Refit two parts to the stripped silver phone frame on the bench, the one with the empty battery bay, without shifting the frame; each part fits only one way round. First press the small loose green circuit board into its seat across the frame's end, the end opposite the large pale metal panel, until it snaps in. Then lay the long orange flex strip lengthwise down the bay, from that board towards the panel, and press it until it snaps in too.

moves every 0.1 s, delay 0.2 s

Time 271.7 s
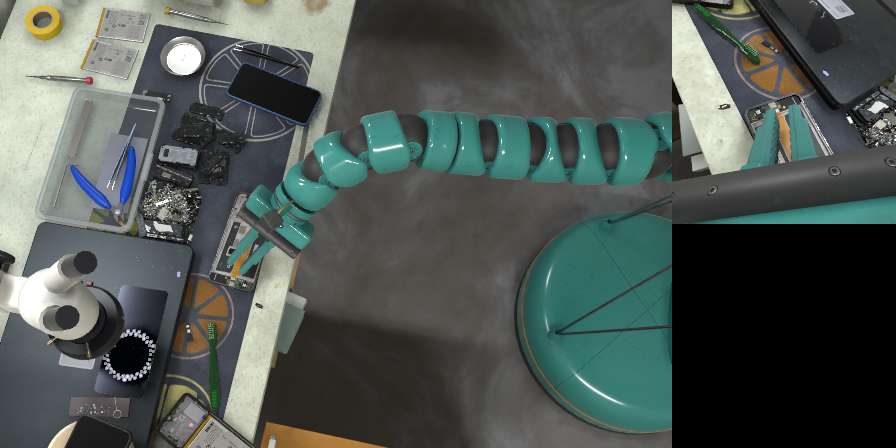C571 R463784330437561451424466556012e559749366

R503499510491512491500e501495501
R503502510491512491500e501498502
R503499510491512491500e501497502
R503503509491512491500
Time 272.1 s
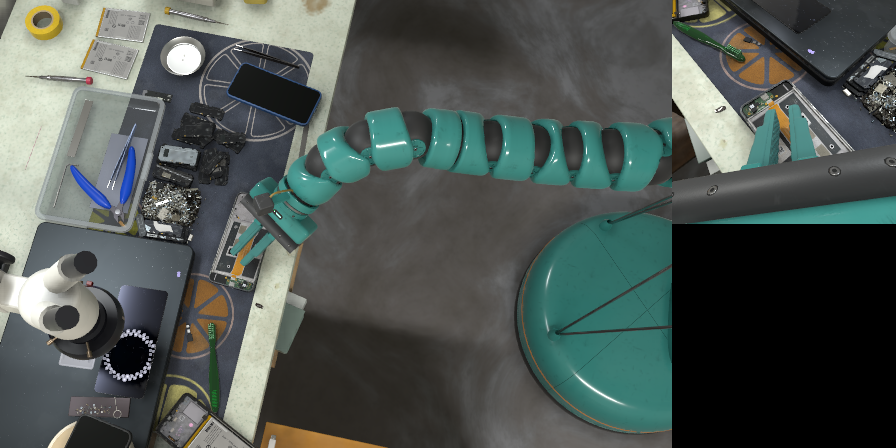C571 R464783334437563455433484572012e560748367

R502502509492512491500
R502498506495508495500
Re499507502
Re497511502
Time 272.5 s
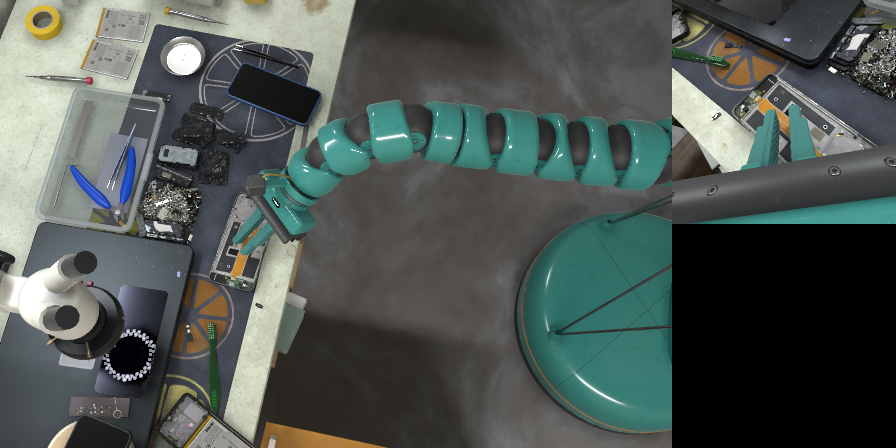C571 R464785337437565457444500583012e561744367

Re497511503
Re497512503
Re497512503
Re497512503
R501498500
Re497511503
Re497511503
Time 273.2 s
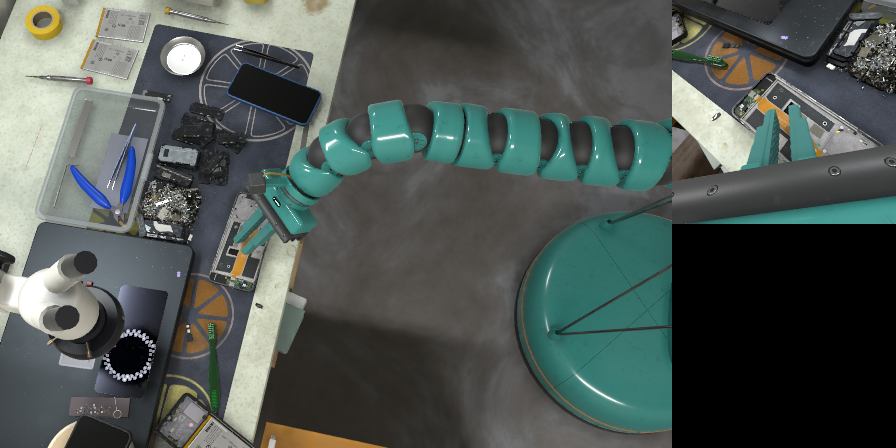C571 R464785337437565458444500583012e561744367

Re497511503
Re497511503
Re497511503
Re497511503
Re497511503
R501501500500500500488
R501503500
R500506500
R500506499
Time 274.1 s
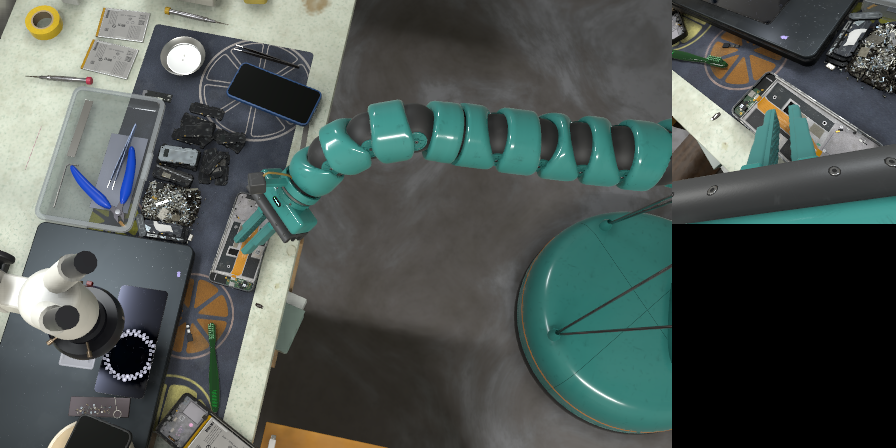C571 R464785338437565458444500583012e561744367

R500506500
R501505500
R501503500
R501502499
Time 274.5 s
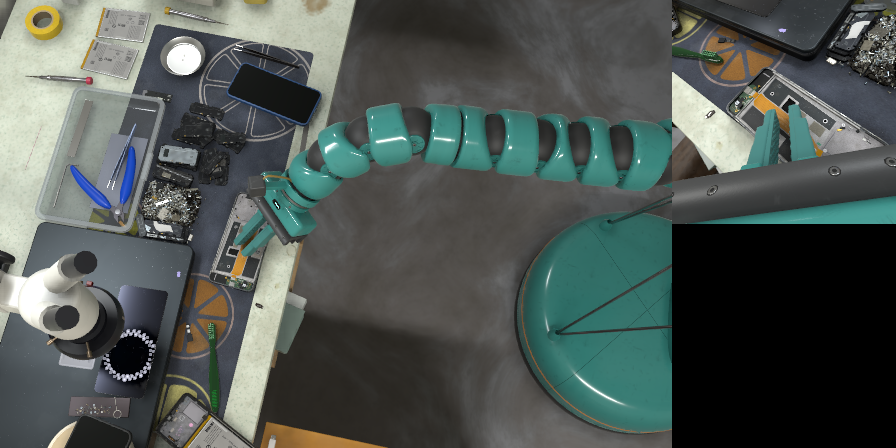C571 R464788338437565458444500583004e561746367

Re497519504
Re497519504
Re497519504
hold
hold
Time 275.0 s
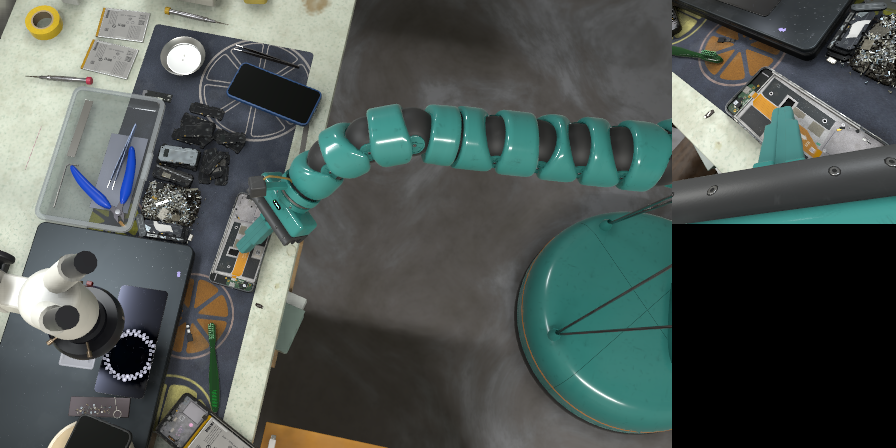C571 R464788337437565458444500583000e560749367

hold
hold
R501498500500500499540
R502493500
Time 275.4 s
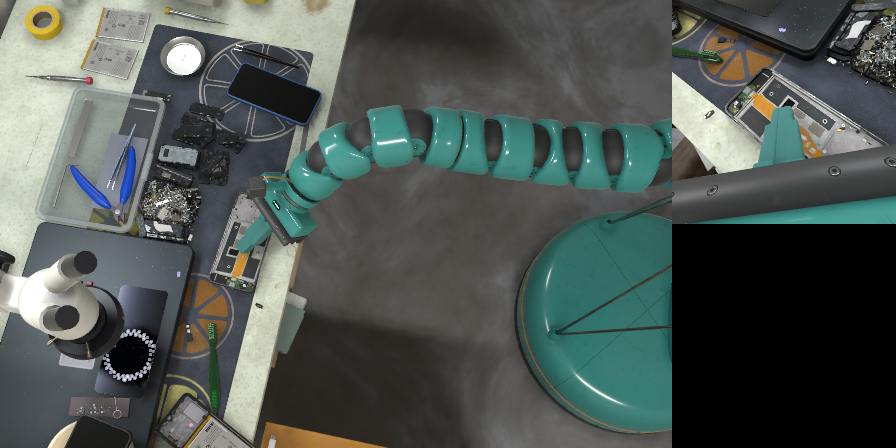C571 R464788337437565458444500583000e560751368

R504481501
R506471501501500500500
R512468502501500499500
R519471503501500498500
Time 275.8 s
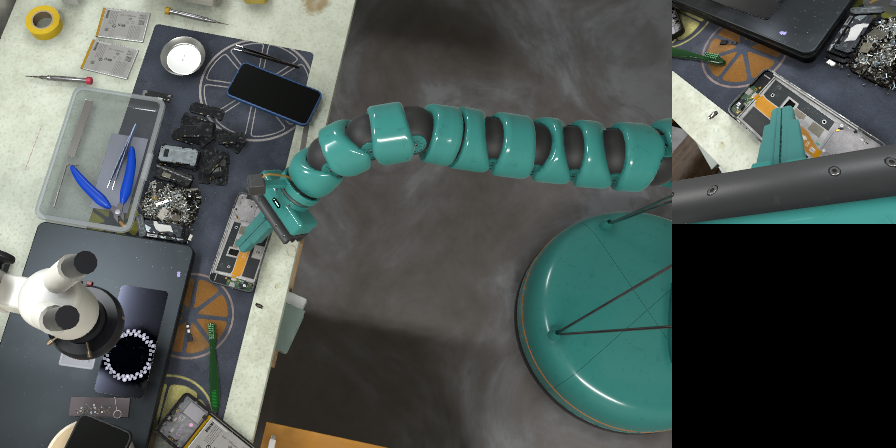C571 R465783338437566458444500583021e561746367

R522474506502500498500
R522475505502500498500
R521475505501500498500
R520478504501500497500
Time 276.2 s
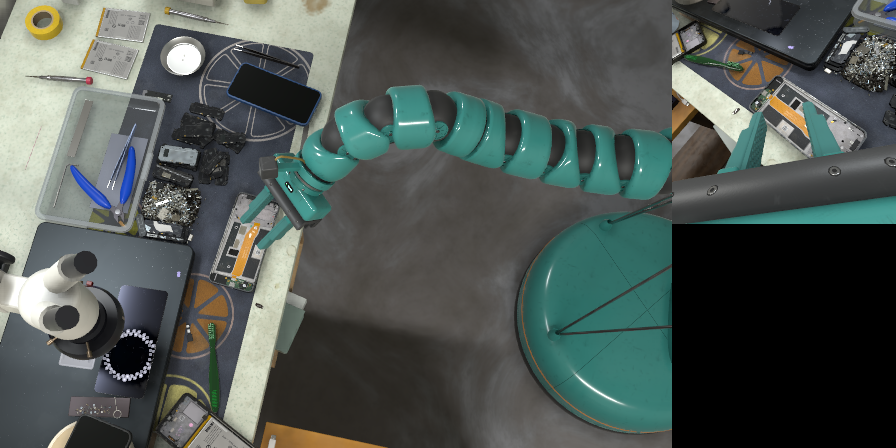C571 R472771340438567459444499583040e566743366

R513486502
R505494501
Re496503504
hold
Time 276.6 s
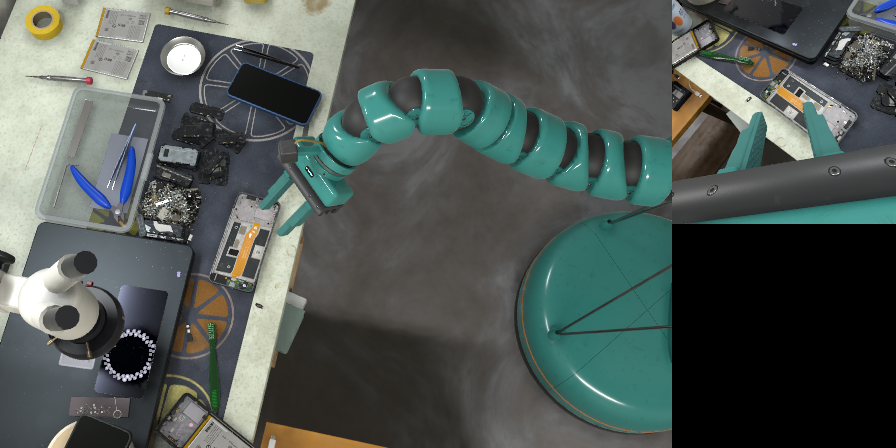C571 R479764341440569460444500583040e569740366

hold
hold
R501499499
hold
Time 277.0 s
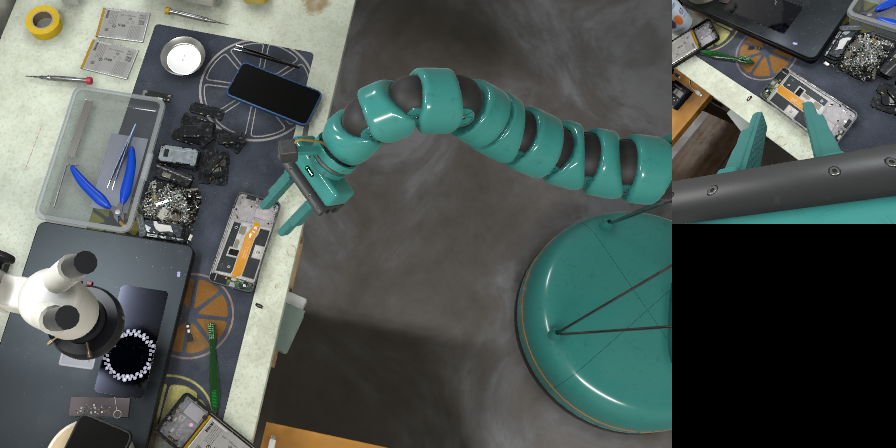C571 R479764341440570460444500583040e568741367

hold
hold
hold
hold
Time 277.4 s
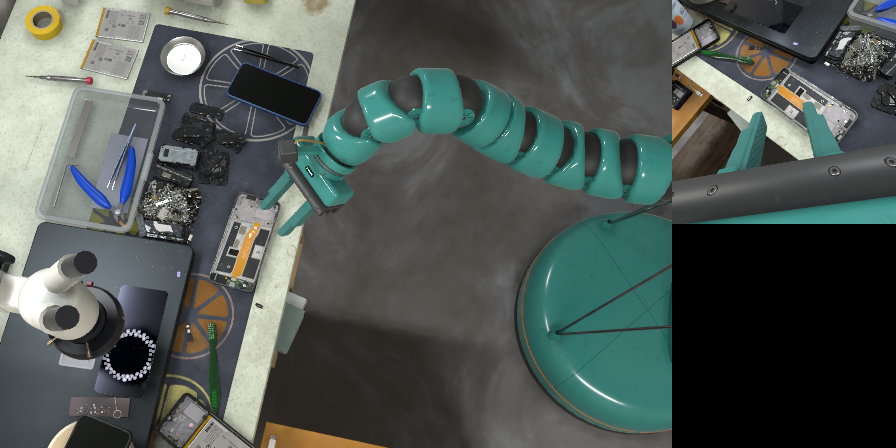C571 R479764341440570460444500583040e568741367

hold
hold
hold
hold
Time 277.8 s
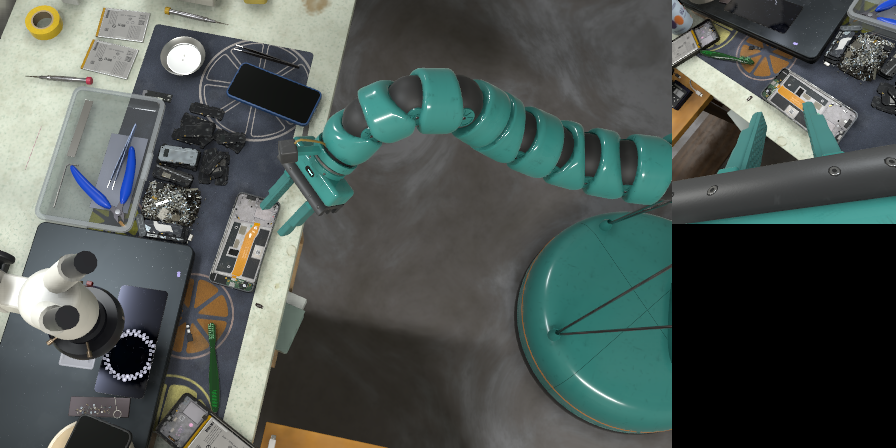C571 R479764341440570460444500583040e568741367

done
